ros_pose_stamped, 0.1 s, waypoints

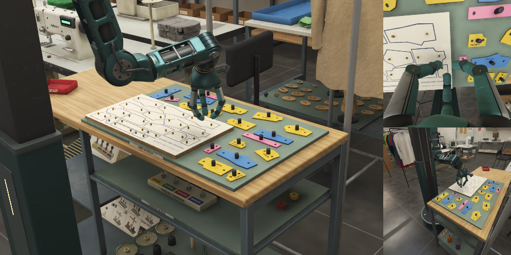R 449 -7 104, 2 -1 -100, -49 -87 0, 23, tips 0 -20 153, 17 10 152, -17 10 152. Base. Camera -479 -1097 725, 56 71 -42, 77 -64 -5
pose: {position: {x: 0.4487, y: -0.0067, z: 0.1044}, orientation: {x: 0.968, y: -0.252, z: 0.011, w: 0.001}}
gripper: {position: 0.0230}
thumb: {thumb_x: 0.0000, thumb_y: -0.0202, thumb_z: 0.1529}
index: {index_x: 0.0171, index_y: 0.0098, index_z: 0.1522}
middle: {middle_x: -0.0170, middle_y: 0.0098, middle_z: 0.1522}
base: {forward: 0.0000, left: 0.0000, turn_left: 0.000}

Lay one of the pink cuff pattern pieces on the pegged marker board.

pose: {position: {x: 0.4371, y: -0.0361, z: 0.0844}, orientation: {x: 0.918, y: -0.394, z: 0.047, w: 0.004}}
gripper: {position: 0.0240}
index: {index_x: 0.0174, index_y: 0.0100, index_z: 0.1523}
middle: {middle_x: -0.0173, middle_y: 0.0099, middle_z: 0.1523}
base: {forward: 0.0000, left: 0.0000, turn_left: 0.001}
